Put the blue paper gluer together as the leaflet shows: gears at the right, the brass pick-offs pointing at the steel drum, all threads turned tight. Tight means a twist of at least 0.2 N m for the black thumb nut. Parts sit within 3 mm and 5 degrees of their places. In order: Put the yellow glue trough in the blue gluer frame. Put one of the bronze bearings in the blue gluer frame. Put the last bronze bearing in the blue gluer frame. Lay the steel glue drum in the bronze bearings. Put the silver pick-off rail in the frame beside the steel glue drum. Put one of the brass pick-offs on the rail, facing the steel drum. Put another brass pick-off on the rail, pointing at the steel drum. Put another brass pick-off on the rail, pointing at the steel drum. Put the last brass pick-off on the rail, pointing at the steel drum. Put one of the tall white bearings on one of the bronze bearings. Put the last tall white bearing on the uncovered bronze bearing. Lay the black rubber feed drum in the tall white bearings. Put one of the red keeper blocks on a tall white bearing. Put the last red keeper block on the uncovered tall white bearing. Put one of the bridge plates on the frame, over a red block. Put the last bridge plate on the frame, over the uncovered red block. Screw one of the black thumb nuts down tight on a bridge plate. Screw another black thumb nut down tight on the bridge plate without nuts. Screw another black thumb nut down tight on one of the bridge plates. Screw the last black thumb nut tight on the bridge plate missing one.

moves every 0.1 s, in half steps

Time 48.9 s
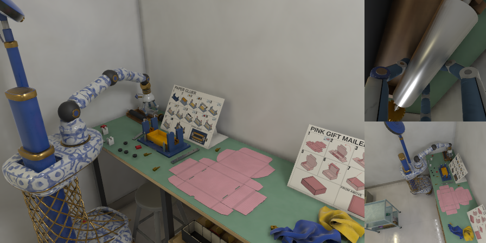C525 R434720767509599507577489563055t500460650i528517646m472517646e386634697

R498466496
R500432493
R502402487
R507378480
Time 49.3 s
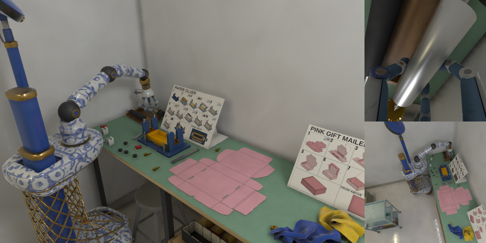C525 R434709765509599508577488563055t500458651i528516646m473516646e385626695

R509370474
R512384459498500503500
R518406441
R526438415496498502500
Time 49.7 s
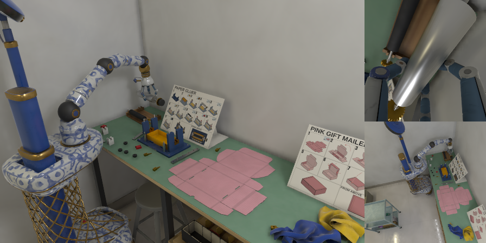C525 R436688759508599507577489563055t500458651i528515646m473516646e385612687

R531464395496498502500
R535484382496498505500
R538490379496498505500
R537492376495498504500
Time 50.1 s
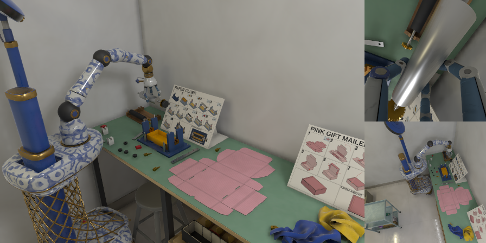C525 R443683736506600506576491565055t500458651i528515646m473516646e386598673

R537492376495498504500
R537492376
R538492379496498505500
R538490379496498505500
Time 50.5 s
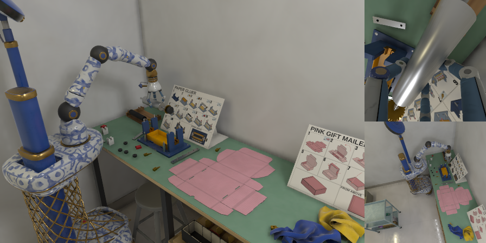C525 R452682706504600504575494566055t500458651i528515646m473516646e387591660

R539490378495498504500
R537492376495498504500
R536494378
R535502382498498503500
